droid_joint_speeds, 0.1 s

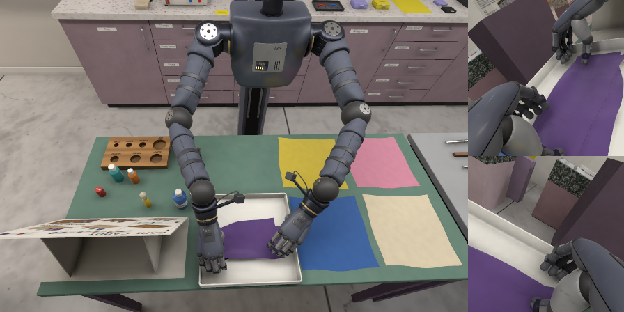R joints 59 23 -47 55 43 -50 26, 771 -200 30, 14 19 -97, 99 -1 14, 40, tips 14 19 124, 21 74 125, 4 74 125, -13 75 121, -28 76 109. L joints 72 12 -78 49 90 -35 -11, 723 -25 35, 6 -29 -96, -76 61 -23, 60, tips 15 -10 124, 21 -84 125, 4 -84 125, -13 -84 122, -28 -86 110. Torso joints 682. Base. Camera 978 -198 826, -59 6 -80, 6 100 3

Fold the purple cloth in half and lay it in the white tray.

[0.00, 0.00, 0.00, 0.01, 0.00, 0.00, 0.00, 0.58, 0.000, 0.000, 0.000, 0.000, 0.000, 0.000, 0.000, 0.000, 0.000, 0.000, 0.000, 0.000, 0.000, 0.000, 0.000, -0.04, -0.01, 0.00, -0.02, -0.01, 0.03, -0.02, 0.38, 0.000, 0.000, 0.000, 0.000, 0.000, 0.000, 0.000, 0.000, 0.000, 0.000, 0.000, 0.000, 0.000, 0.000, 0.000, 0.000, 0.000, 0.000, 0.00]
